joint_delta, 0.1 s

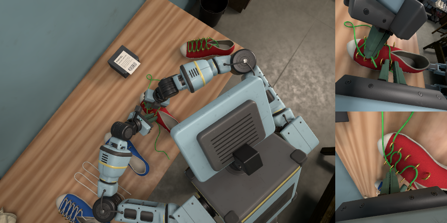R joints 136 11 -103 87 102 -51 121, 553 96 92, 16 46 -87, -69 -57 -44, 1. L joints 110 50 -74 107 113 -64 -29, 495 110 93, -6 -69 -72, -98 -10 18, 12. Torso joints 315. Base. Camera 321 182 1175, 14 -13 -98, -64 -77 1

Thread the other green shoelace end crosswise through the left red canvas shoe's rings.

R500500500500500500500499 L500500500500500500500488 B500500500
